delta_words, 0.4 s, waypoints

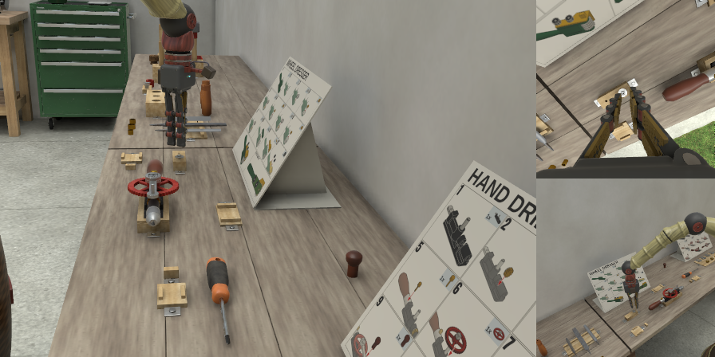R -203 390 1357, 0 100 -1, -30 -1 -95, 16. Base. Camera 1255, 1 34 94, 100 -4 0

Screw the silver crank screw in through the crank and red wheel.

R down 14 away 8 ccw 12 B500500500
